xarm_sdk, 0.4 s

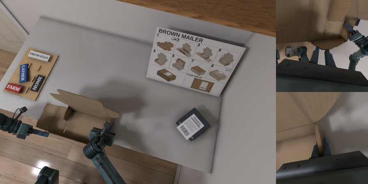R 557 -188 828, 57 5 -82, 9 -100 0, 9. L 415 86 850, 10 -78 -62, 3 -62 78, 20. Base. Camera 451 -385 1792, 33 12 -93, 36 -93 0
right.set_servo_cartesian([556.9, -188.0, 828.2, -180.0, -35.0, 4.9])
right.set_gripper_position(70)
left.set_servo_cartesian([414.5, 86.5, 850.2, 128.4, -2.5, 5.7])
left.set_gripper_position(151)
base.move(0.0, 0.0, 0.0)

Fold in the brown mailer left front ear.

right.set_servo_cartesian([556.0, -187.6, 825.2, -179.7, -35.0, 4.5])
right.set_gripper_position(49)
left.set_servo_cartesian([470.8, 65.1, 853.1, 131.3, -2.5, 5.8])
base.move(-0.1, 0.0, 0.0)
